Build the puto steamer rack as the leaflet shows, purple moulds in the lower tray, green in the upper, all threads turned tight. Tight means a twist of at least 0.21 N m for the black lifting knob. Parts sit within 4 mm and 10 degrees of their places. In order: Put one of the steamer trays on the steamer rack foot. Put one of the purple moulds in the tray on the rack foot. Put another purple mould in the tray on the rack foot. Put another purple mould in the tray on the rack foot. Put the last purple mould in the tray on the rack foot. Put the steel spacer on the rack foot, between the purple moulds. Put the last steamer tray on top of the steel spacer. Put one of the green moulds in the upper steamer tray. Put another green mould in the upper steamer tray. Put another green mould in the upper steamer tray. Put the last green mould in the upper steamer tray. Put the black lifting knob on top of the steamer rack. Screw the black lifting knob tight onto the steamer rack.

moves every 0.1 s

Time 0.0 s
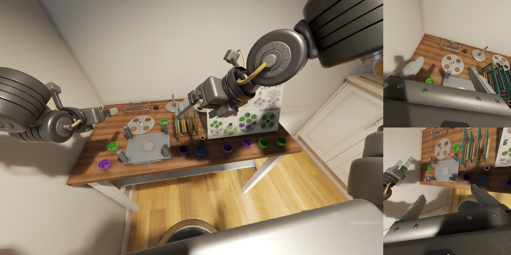C546 R501561323444577529580542542110e597505326 L411579347484553583598500519110e384492280

hold
R500498500 L500498500
R500493500e500493500 L500493500e500493500
R500486500e500486500 L500486500e500486501
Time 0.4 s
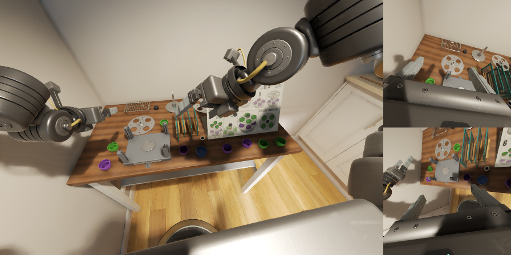C547 R501560323444577529580542542110e597506326 L411578347484553583598500519110e384493279

R500480500e500480500 L500480499e500480501
R500476499e500478499 L500476499e499478498
R500473499e501476498 L500473500e499476495
R500476500e501478499 L500476500e500477497
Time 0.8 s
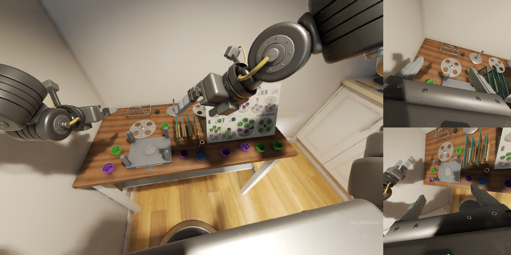C546 R501558323444577529580542543110e597506325 L411577347484553583598500519110e384492278

R500479500e500479500 L500479500e500479500
R500480500e500480500 L500480500e500480501
R500481500e500480501 L500481500e500480501
R500481500e500481501 L500481500e500480501
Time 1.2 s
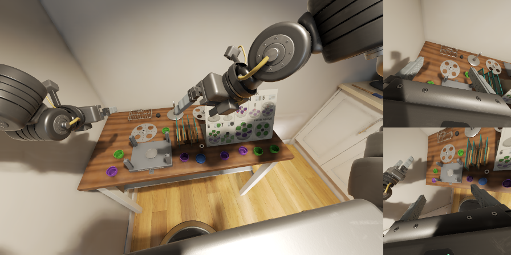C546 R501559323444577529580542542110e597506325 L411577347484553583598500519110e384492278

R500479500e500479500 L500478500e500479500
R500479500e500479500 L500479500e500479500
R500480500e500480500 L500480499e500480501
R500480500e500480500 L500480500e500480500
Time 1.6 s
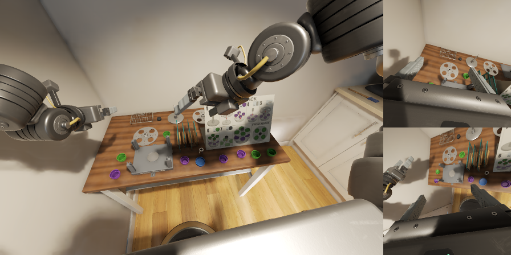C546 R501559323444577529580542543110e597506325 L411577347484553583598500519110e384492278

R500481500e500480500 L500480500e500480500
R500482499e500481501 L500482500e501481502
R501486499e499483502 L500486500e501483506
R500492500e499489502 L500492500e501490505
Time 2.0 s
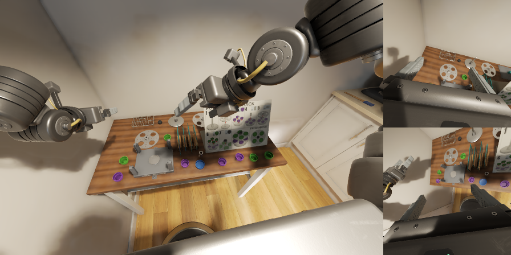C546 R502561323444577529580542542110e597506326 L411579347484553583598500519110e384493279

hold
hold
hold
hold
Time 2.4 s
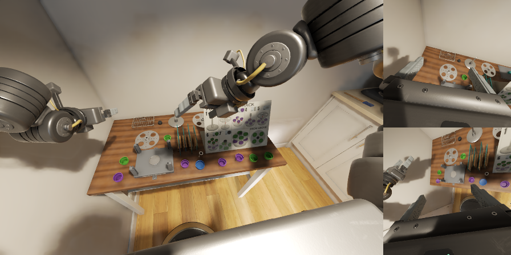C547 R501561323444577529580542542110e597505326 L411579347484553583598500519110e384492279

hold
B500500498
B500500492
B500500482
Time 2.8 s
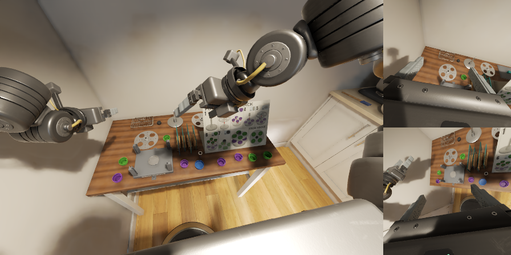C546 R501561323444577529580542542110e596505327 L412579347484553583598500519110e384492279

B500500472
R503499500e503496496 L502499500 B500500463
Re503494495 L503499500 B500500456
B500500448
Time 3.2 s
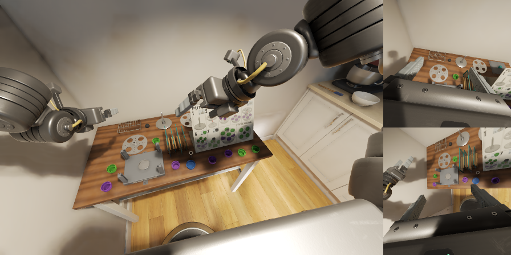C546 R502561323444577529580542542110e596504327 L412579347484553583598500519110e383492277

L501500500 B500500441
Re502497496 B500500434
R501500500 L501499501 B500500430
B500500425
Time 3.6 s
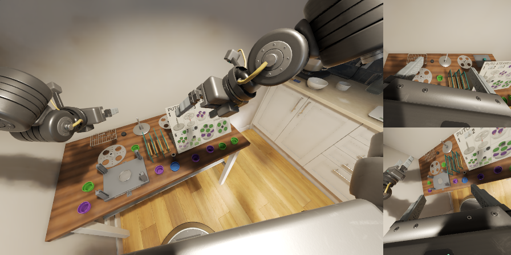C547 R502560323444577529580542542110e595503326 L412579347484553583598500519110e383492276

B500500422
Re500496497 B500500419
B500500419
B500500418
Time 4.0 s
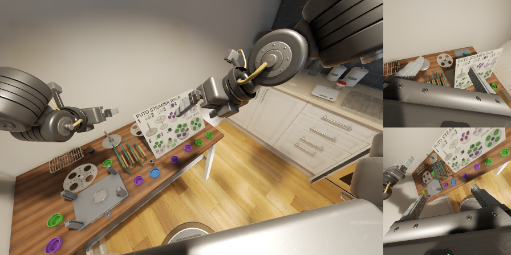C547 R502561323444577529580542542110e595502326 L412579347484553583598500519110e383492276

B500500419
B500500422
B500500425
B500500429
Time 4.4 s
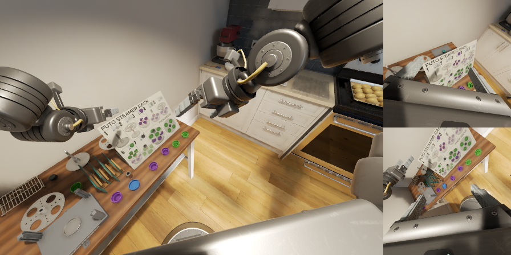C547 R502561323444577529580542542110e595502325 L412579347484553583598500519110e383492277

B500500435
L499500499 B500500440
Re498503503 B500500448
B500500455
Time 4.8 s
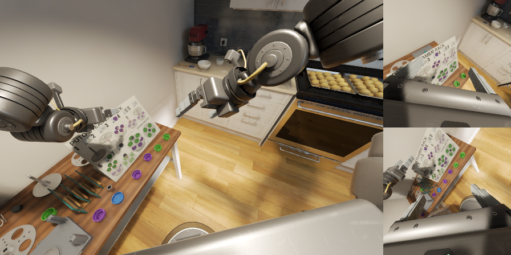C546 R502561323444577529580542542110e596503325 L412579347484553583598500519110e384492278

L499500499 B500500463
Re498504503 B500500472
R498500499 B500500481
B500500491
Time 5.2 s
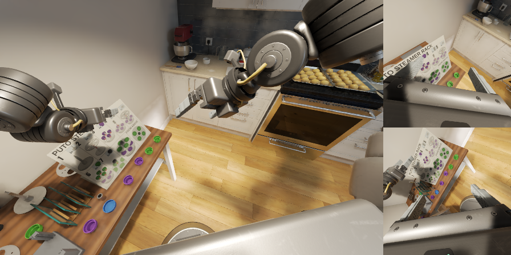C546 R501561323444577529580542543110e597504325 L412579347484553583598500519110e384492279

Re497506505 L498500499 B503500498
B511500501
B522500501
B534500500
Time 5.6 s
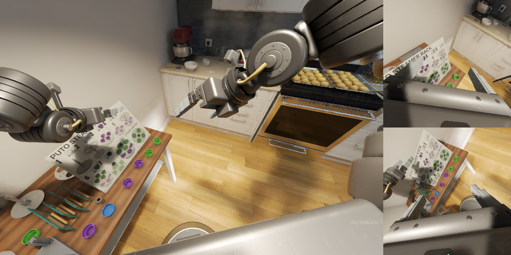C546 R502560323444577530580542543110e597506326 L411578347484552584598500519110e384492280

B544500500
B552500500
B558500500
B563500500
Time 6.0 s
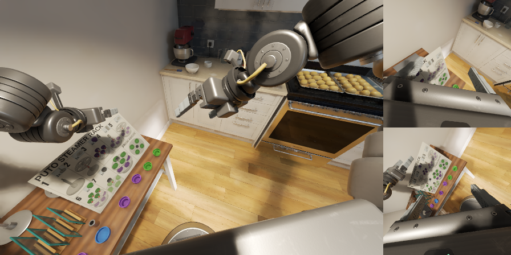C546 R502561323444577529580542542110e597506323 L412579347484553583598500519110e385492276

B565500500
B566500500
R500500501 B565500500
B562500500
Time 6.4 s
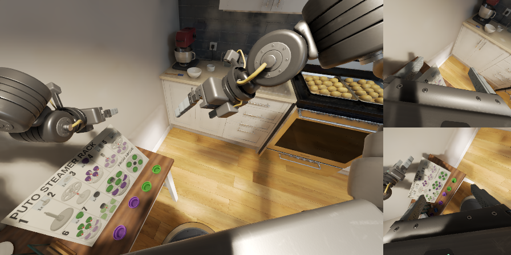C547 R501561323444577529580542542110e597506322 L412579347484553583598500519110e385492276

B557500500
B550500500
B542500500
B533500500
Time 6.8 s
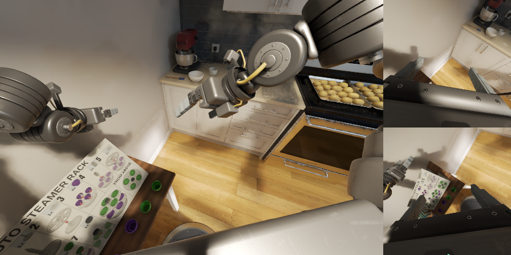C547 R502561323444577529580542542110e597506323 L412579347484553583598500519110e385492277

B522500500
B511500501
B502500503
B499500510
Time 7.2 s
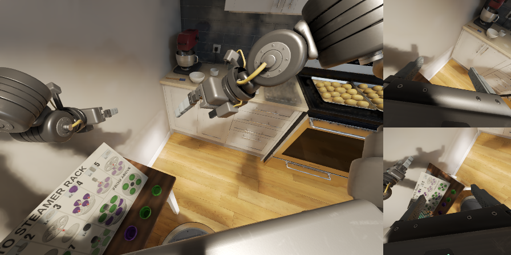C547 R501561323444577529580542542110e597506325 L412579347484553583598500519110e384492279

B499500519
B500500528
L497502502 B500500536
B500500543
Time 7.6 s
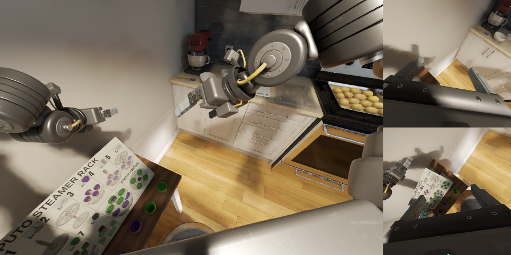C547 R501561323444577529580542542110e598506324 L411579347484553583598500519110e385492281

R498500500 B500500551
B500500558
B500500564
L499500499 B500500568
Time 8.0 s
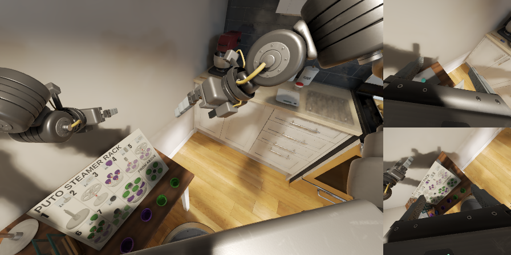C546 R501561323444577529580542543110e599506324 L411579347484553583598500519110e385492283

R499500500 L499500500 B500500573
B500500577
B500500580
B500500581
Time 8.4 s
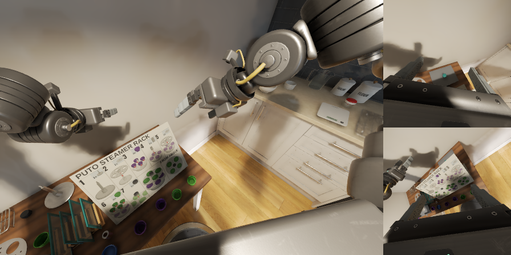C547 R501561323444577529580542542110e600505323 L411579346484553583598500519110e385492283

B500500582
L500500499 B500500581
B500500580
B500500579
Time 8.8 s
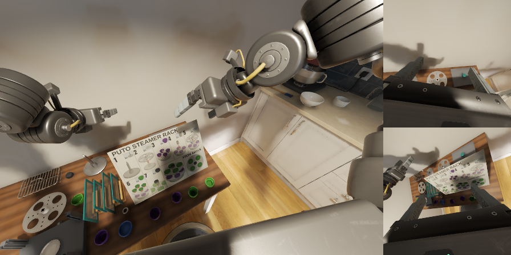C547 R501561323444577529580542542110e599505323 L411579346484553583598500519110e385492283

B500500576
B500500571
B500500567
L501499500 B500500561
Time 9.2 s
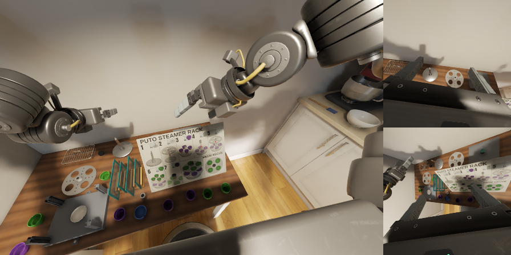C546 R501561323444577529580542542110e599505324 L411579346484553583598500519110e385492282

B500500553
B500500547
B500500540
R502500500 L502500500 B500500532
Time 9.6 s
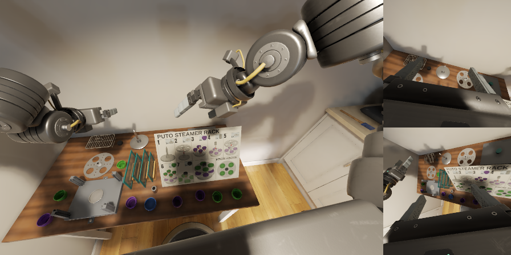C546 R501561323444577529580542542110e598505325 L411579346484553583598500519110e384492281

B500500522
B500500514
L502499501
hold
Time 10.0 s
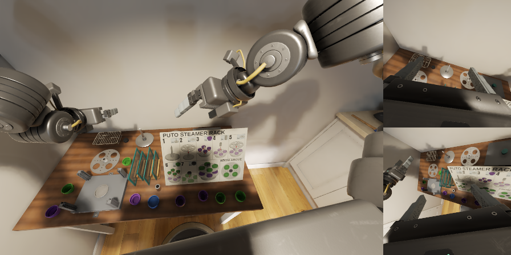C546 R501561323444577529580542542110e597506326 L412579347484553583598500519110e384492280

hold
hold
hold
hold
L497506500499499500460e494509504
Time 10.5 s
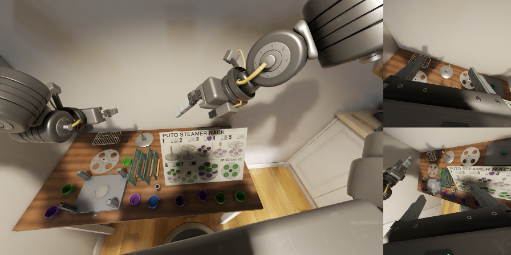C546 R501561323444577529580542542110e597506326 L411579347484553583598500519110e384492280

L493514500499498500460e488519509
L487524501498496499460e482531513
L482533502497495499460e477541515
L477541502496494499463e472552513
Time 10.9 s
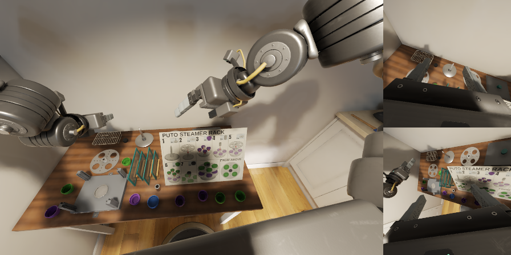C546 R501561323444577529580542542110e596505326 L406588347480556581597500524073e376504284

L474547501496493499500e471557509
L474548500496493499500e471559503
L475548500496493499500e474555498
L475547500496493498500e476552492
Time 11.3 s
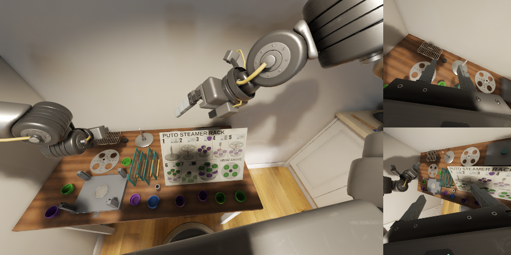C546 R501561323444577529580542542110e597506326 L396609348473561574594500534050e365529286

L475547500496493498500e479546488
L474548500496493498500
L475547501496493498500
L476547501497493498500e489535489
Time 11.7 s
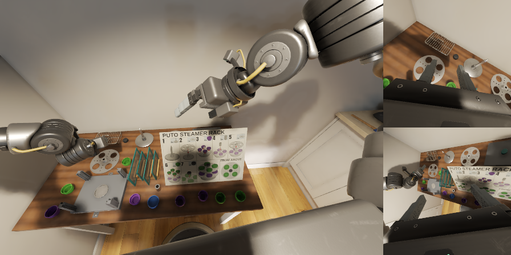C546 R501561323444577529580542542110e597505326 L384629348467567567590500544050e357547281

L476547501497493498500e491536488
L475547501496493498500
L476546501496493497500
L478543501497494497500
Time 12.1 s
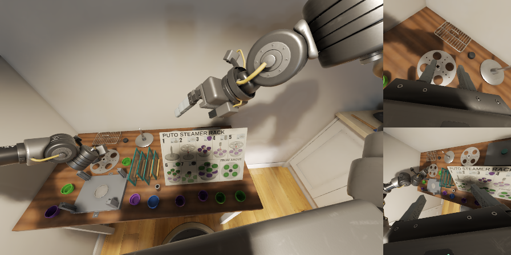C546 R501561323444577529580542542110e597505326 L373650348462571559584501554050e356560278

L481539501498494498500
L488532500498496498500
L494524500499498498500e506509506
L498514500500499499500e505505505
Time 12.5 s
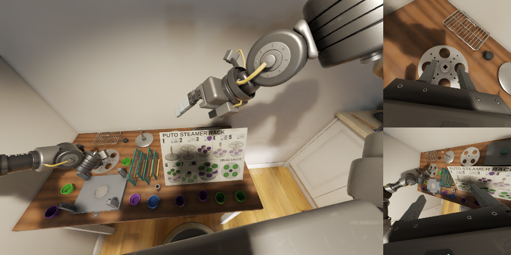C546 R501561323444577529580542542110e597505326 L367665348460574554580500559050e357567279

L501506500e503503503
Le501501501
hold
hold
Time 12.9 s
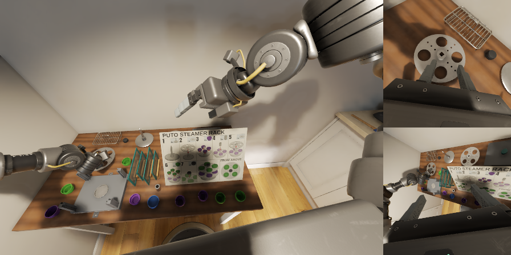C546 R501561323444577529580542542110e597505326 L367666348460574554580500560050e358568280

hold
hold
L497499502500498501500
L494498503501495501500
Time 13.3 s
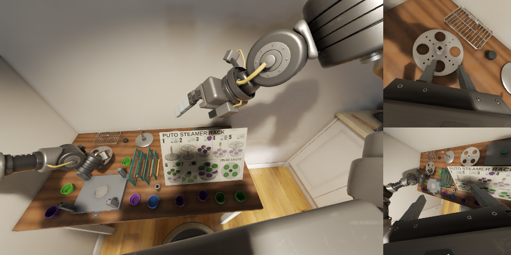C546 R501561323444577529580542542110e597505326 L367666348459574554580500561050e358568281

L491497505501492501500
L487496507502490502500
L484495509503488503500
L481494510503486503500
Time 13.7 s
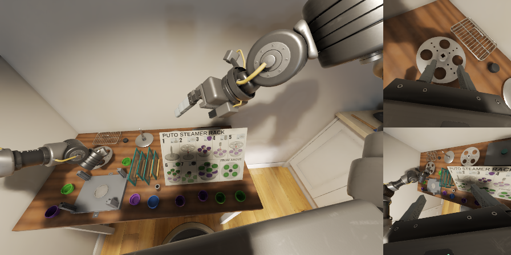C546 R501561323444577529580542542110e597505326 L361665351450571549570500571050e361570283

L482495510502486503500
L485498507502488503500
L491504504501491503500
L495507501501494502500
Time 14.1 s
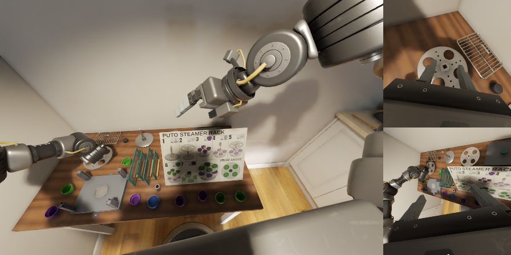C546 R501561323444577529580542542110e597505326 L355664354439568541556500583050e366574288

L499506500
L500504500
hold
hold
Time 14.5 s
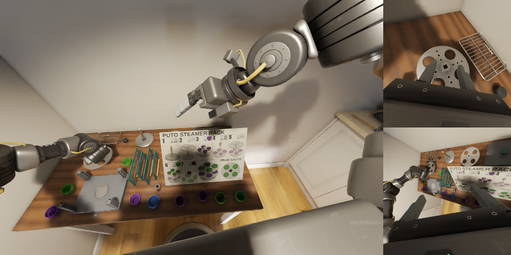C546 R501561323444577529580542543110e597505326 L355666355438567540555500584050e367576289

hold
L496506502
L493512504
L492518505
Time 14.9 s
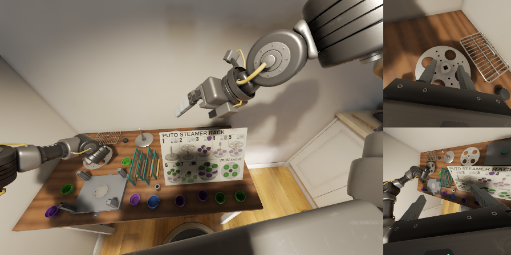C546 R501561323444577529580542542110e597505326 L353669356438567540555500584050e368577289

L493519504
L495514503
L499507501
hold
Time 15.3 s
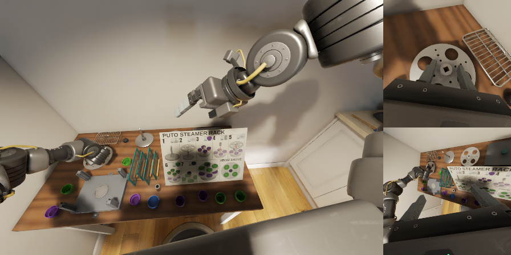C547 R501561323444577529580542542110e597505326 L351675357438567540555501584050e370580290

hold
L500500500500500500470
L500500500
hold
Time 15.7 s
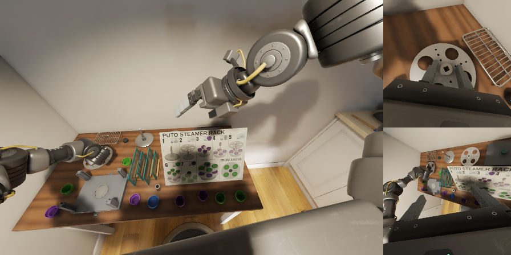C546 R501561323444577529580542542110e597506326 L351675357438567540555501584036e370581290

hold
hold
hold
L500499499
L500496495500501500500
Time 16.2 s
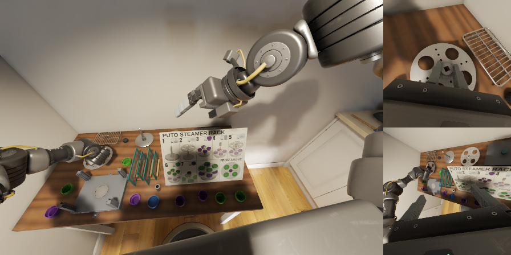C547 R501561323444577529580542542110e597505326 L351675356438567540555501584027e370581290

L501492491500502500500
L503486490500505500500
L506479492500508500500
L509470499500511500500
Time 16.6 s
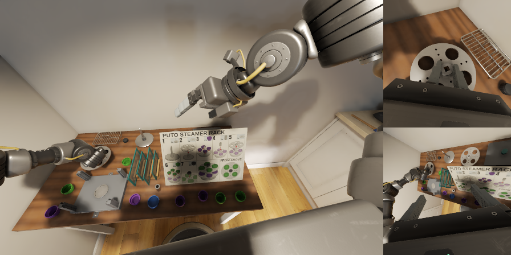C546 R501561323444577529580542542110e597506326 L353668353442567546562501578027e364575286

L512465505500514500500e482468489
L514460510500517500500e482469485
L514459510500518500500e480474478
L515458510500518500500
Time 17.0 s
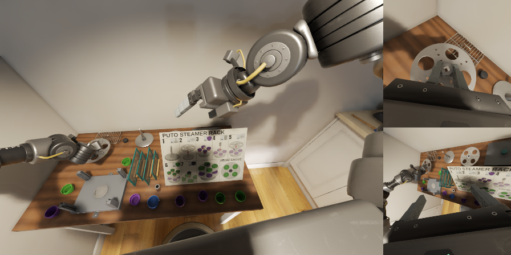C547 R501561323444577529580542542110e597506326 L359651357455567559580501561027e356563279

L516458510501519500500
L518458512501519500500
L520460513500518500500
L523462515500518500500
